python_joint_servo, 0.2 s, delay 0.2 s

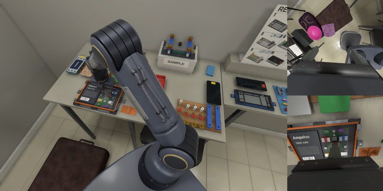R joints -30 50 -34 91 8 47 51, 514 -147 37, 0 0 -100, -77 -64 0, 0. L joints 24 -13 5 87 -18 98 -23, 276 406 365, 0 0 -100, 0 -100 0, 110. Torso joints 532. Base. Head -36 56. Camera 30 -41 674, 46 -33 -83, -59 -81 0
right.servo_j([-0.529, 0.872, -0.592, 1.581, 0.132, 0.829, 0.898])
right.gripper.move(0.000)
left.servo_j([0.424, -0.228, 0.088, 1.525, -0.312, 1.718, -0.403])
left.gripper.move(0.110)
torso.move(0.532)
base.move(0.000, 0.000, 0.000)
head.move(-0.631, 0.970)

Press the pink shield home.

right.servo_j([-0.524, 0.878, -0.589, 1.581, 0.134, 0.822, 0.896])
